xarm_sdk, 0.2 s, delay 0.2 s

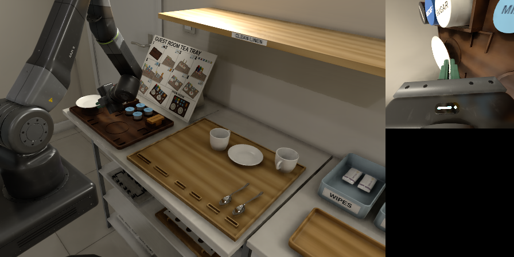R 441 263 919, -5 83 -56, 3 -56 -83, 4. Base. Camera -119 -700 1459, 66 54 -52, 65 -76 4
arm.set_servo_cartesian([440.6, 262.5, 918.6, -123.8, 0.0, 3.4])
arm.set_gripper_position(30)
base.move(0.0, 0.0, 0.0)

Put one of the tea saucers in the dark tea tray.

arm.set_servo_cartesian([440.4, 265.9, 903.6, -123.5, -0.1, 3.3])
arm.set_gripper_position(0)
base.move(0.0, 0.2, 0.0)
